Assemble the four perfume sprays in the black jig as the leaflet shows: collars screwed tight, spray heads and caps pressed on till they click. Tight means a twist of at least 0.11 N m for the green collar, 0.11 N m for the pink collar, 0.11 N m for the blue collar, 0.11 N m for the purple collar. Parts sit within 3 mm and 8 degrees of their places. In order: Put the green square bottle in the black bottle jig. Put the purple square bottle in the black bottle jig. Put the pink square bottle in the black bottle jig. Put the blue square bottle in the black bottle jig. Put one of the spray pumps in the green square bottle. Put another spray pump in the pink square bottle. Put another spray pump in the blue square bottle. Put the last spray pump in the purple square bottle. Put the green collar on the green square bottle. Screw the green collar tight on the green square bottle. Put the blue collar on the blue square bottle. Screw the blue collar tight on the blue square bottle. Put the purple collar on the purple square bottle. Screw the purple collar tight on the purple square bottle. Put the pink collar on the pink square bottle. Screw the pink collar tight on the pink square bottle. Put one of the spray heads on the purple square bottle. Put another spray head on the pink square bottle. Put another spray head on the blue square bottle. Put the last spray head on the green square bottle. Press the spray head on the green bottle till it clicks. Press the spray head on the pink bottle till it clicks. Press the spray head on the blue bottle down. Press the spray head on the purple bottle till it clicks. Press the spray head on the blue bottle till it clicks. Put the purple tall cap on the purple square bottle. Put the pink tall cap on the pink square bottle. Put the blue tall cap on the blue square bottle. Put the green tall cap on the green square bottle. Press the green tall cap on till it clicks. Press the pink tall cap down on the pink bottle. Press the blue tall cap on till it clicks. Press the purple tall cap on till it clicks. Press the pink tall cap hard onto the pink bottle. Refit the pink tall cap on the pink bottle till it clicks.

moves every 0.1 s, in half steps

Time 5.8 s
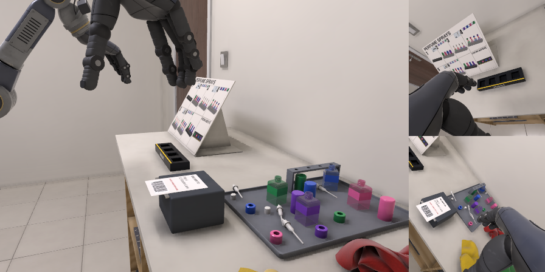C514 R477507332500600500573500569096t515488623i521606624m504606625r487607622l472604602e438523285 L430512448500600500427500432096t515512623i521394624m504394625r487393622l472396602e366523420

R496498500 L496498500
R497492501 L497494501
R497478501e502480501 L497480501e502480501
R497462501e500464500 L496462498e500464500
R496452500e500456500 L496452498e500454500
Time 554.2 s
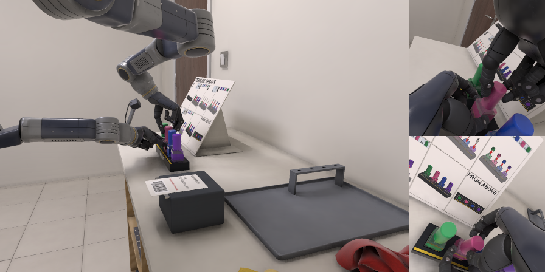C514 R467556483500600502597500523021t514528624i524565626m505564625r490543556l478541551e492484421 L464568482581550531533506406015t517474624i517432625m506455563r490457556l478458551e359547413

Rt500497500i499504500m499504500 Lt500502500i500498500
R498498499t500490500i500509500m500511501r500498504l500499504 L496498498t500503500i500497500
R497490496t501492500m501508501r500499503l500499503 L493494496i500497500
R497480496m501504500r500498506l501498505e501484503 L488492493t500502500i500498500
R499470497t500499500i500501500m501500500r500499504l500499503 L482488491t500502500i499500500m500501503r500502502l500501502
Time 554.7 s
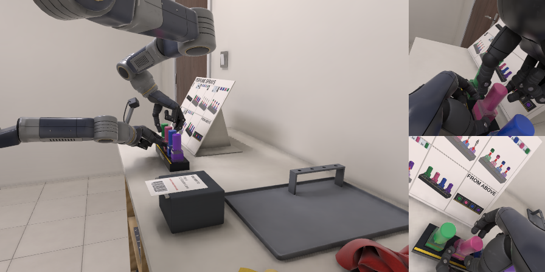C514 R467555483500600501597500523039t515520624i523574626m505574625r490541559l478540554e492483421 L463567481581550531533506406021t517477624i517428625m506455563r490457556l478458551e358547412

R498460499t500497500i500503500m501503500l500500502 L476484490t499504500i499498500m500501507r500501504l500501503
R498450499t500497500m501504500r500500502l500500502 L468478488t498504500i498497500m500502507r500503504l501502506
R499444497t500497500i500503499r500500502 L459476483t498504500i499495500m500500506r500501506l500501504
R499442497t500493500i500506499m500506500r500500502l501500502e505468498 L455472483t499506500i499493500m500500505r500500504l500500503
R499444497t500496500i500504500m500503500r500500502l501500502e502470501 L453470482t500503500i500496500r500500504l500500502
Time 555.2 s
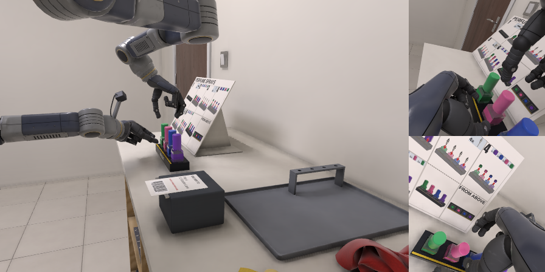C514 R467542483500600502597500523047t515516624i523577625m507578625r490540564l478539558e494476420 L455562478581550531533506406027t515482624i515424625m506457571r490460562l478460556e350547406

R498452499t500493500i500507500m500507500r500500502e502474501 L456474481t500509500i500492500
R499462497 L461478484t500507500r500500502
R499474497 L474482489l501500501
R500484500 L484488492i500498500r500500501
R500492500
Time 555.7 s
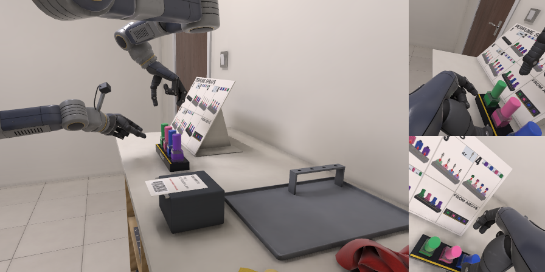C514 R467532483500600501597500523062t515508624i524585625m507586625r490540566l479539559e495471420 L445556474581550531533506406041t515492624i515415625m506457574r490459566l479460559e343547400

Ll500501501
hold
hold
hold
hold
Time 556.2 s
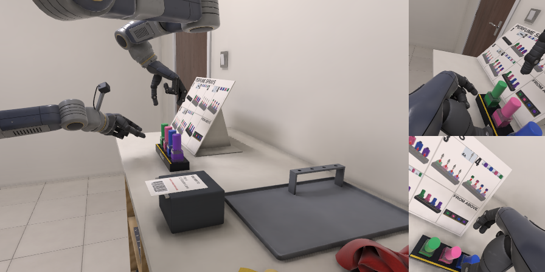C514 R467532483500600501597500523062t515508624i524585625m507586625r490540566l479539559e494471420 L445556474581550531533506406041t515492624i515415625m506457574r490460566l478461559e343547400

hold
hold
hold
hold
hold
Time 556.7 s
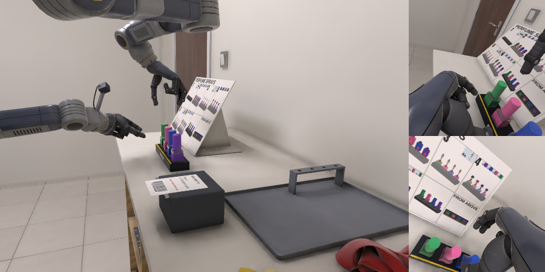C514 R467532483500600501597500523062t515508624i524585625m507586625r490540566l479539559e494471420 L445556474581550531533506406041t515492624i515415625m506457574r490460566l478461559e343547400

done
